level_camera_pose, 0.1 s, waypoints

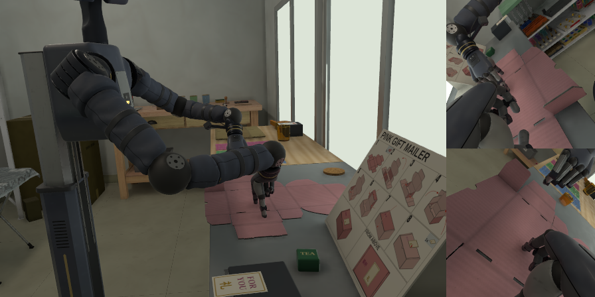R 91 429 1022, 1 100 1, -15 -1 99, 66, tips 16 -9 124, 15 99 126, 6 43 74, -10 40 66, -22 40 59. L 21 372 1233, 1 100 -9, -7 9 99, 17, tips 17 -24 107, 17 -69 108, 6 -43 73, -10 -40 63, -21 -39 57. Base. Camera 442, -1 22 97, 100 6 0
R523607506501600501485499599066t500500500i500500500m500500500r500500500l500500500 L505593558501600491493509599017t500500500i500500500m500500500r500500500l500500500 B500500500

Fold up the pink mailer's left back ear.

R523610505500600500485500599051t498505501i500506498r500500499l500500499 L520599563500600491497509600021t500503501i500496500m500500501r500500502l500500501
